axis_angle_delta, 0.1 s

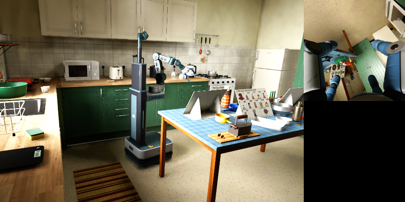R 530 -141 304, 74 -22 -64, 66 7 75, 113, tips 0 -65 158, 68 0 158, 0 67 158, -68 0 158. Base. Camera -1373 -2089 633, 54 81 -24, 83 -55 3

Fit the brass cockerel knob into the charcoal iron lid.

position: -0.5 -5.2 -1.6; rotation: -0.97 0.10 -0.23 6.5; gripper: 9.4; thumb: 0.0 1.1 0.0; index: -1.1 0.0 0.0; middle: 0.0 -1.1 0.0; ring: 1.1 0.0 0.0
base: 0.0 0.0 0.0
